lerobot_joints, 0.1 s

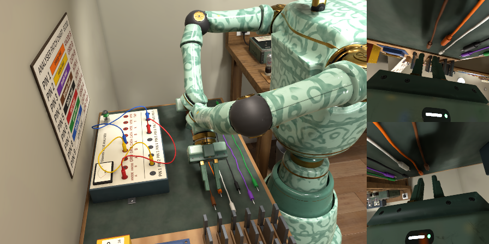R joints 105 5 -132 93 135 -125 38, 436 -198 51, -1 -79 -61, 100 0 -1, 21. L joints 97 19 -121 98 133 -143 48, 438 244 50, 1 78 -62, -100 0 -1, 21. Torso joints 327. Base. Camera 576 848 699, -9 -82 -56, -99 15 -6
{"right_j1.pos": 104.6, "right_j2.pos": 4.9, "right_j3.pos": -132.0, "right_j4.pos": 92.8, "right_j5.pos": 135.3, "right_j6.pos": -125.2, "right_j7.pos": 37.7, "right_grip.pos": 19, "left_j1.pos": 96.9, "left_j2.pos": 19.1, "left_j3.pos": -120.9, "left_j4.pos": 98.5, "left_j5.pos": 132.6, "left_j6.pos": -142.8, "left_j7.pos": 48.0, "left_grip.pos": 19, "t1.pos": 327.2, "forward.pos": 0.0, "left.pos": 0.0, "turn_left.pos": 0.0}

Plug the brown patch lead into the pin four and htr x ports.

{"right_j1.pos": 101.6, "right_j2.pos": 5.3, "right_j3.pos": -132.4, "right_j4.pos": 90.7, "right_j5.pos": 132.2, "right_j6.pos": -124.3, "right_j7.pos": 36.8, "right_grip.pos": 19, "left_j1.pos": 93.6, "left_j2.pos": 19.6, "left_j3.pos": -120.3, "left_j4.pos": 96.4, "left_j5.pos": 128.8, "left_j6.pos": -142.1, "left_j7.pos": 46.5, "left_grip.pos": 19, "t1.pos": 327.0, "forward.pos": 0.0, "left.pos": -0.1, "turn_left.pos": 0.0}
